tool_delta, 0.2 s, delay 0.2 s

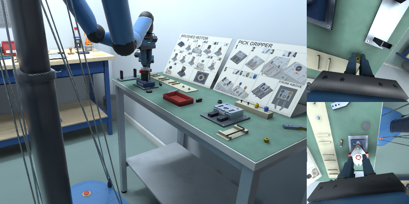R -37 241 1248, 0 100 0, -75 0 -66, 28. L -42 350 1430, 0 100 0, -66 0 75, 15. Base. Camera 380, 0 36 93, 100 -1 0

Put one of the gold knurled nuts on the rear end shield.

R578499509499501521500 L500499492500500500494 B500500500
